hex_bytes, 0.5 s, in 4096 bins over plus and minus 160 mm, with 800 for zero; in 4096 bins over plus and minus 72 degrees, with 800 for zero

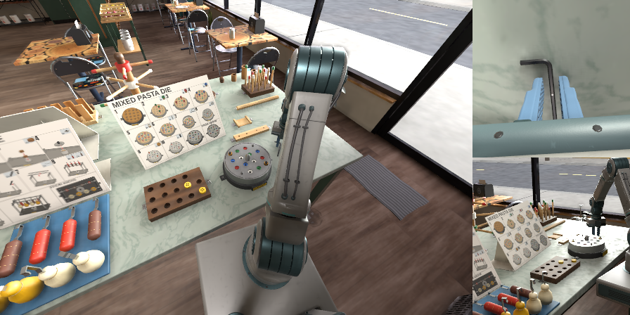R 219 609 581, 0 100 0, 94 0 -33, 18. Camera 627, 0 77 63, 100 0 0

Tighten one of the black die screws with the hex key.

8C67F96418035177FED6D
